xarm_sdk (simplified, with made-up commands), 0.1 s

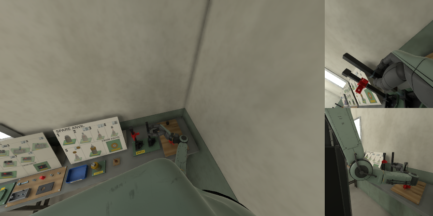R 134 494 159, -99 14 1, 14 99 0, 11, tips 20 41 149, 30 71 150, 8 71 150, -14 52 67. Base. Head 67 48. Camera 61 73 901, 27 61 -74, 92 -40 0
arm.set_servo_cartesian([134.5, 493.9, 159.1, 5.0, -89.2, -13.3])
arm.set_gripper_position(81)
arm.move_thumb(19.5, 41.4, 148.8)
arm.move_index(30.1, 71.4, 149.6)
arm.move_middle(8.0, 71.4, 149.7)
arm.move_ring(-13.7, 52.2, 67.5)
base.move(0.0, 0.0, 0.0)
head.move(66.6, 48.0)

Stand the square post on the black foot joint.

arm.set_servo_cartesian([134.5, 494.0, 150.0, 1.0, -89.2, -9.3])
arm.set_gripper_position(0)
arm.move_thumb(20.5, 45.4, 147.8)
arm.move_index(30.1, 69.4, 148.6)
arm.move_middle(8.0, 69.4, 148.7)
arm.move_ring(-13.7, 52.3, 67.5)
base.move(0.1, 0.0, 0.0)
